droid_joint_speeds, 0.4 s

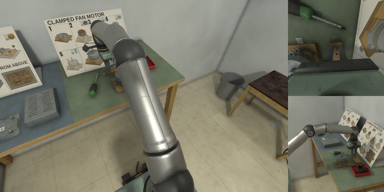R joints 6 47 5 57 -4 76 89, 702 -34 35, 0 0 -100, 100 0 0, 19. Torso joints 329. Base. Camera 2 112 540, 59 -33 -74, -48 -88 0

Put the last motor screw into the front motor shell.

[0.00, 0.00, 0.00, 0.00, 0.00, 0.00, 0.00, 1.00, 0.000, 0.000, 0.000, 0.000]
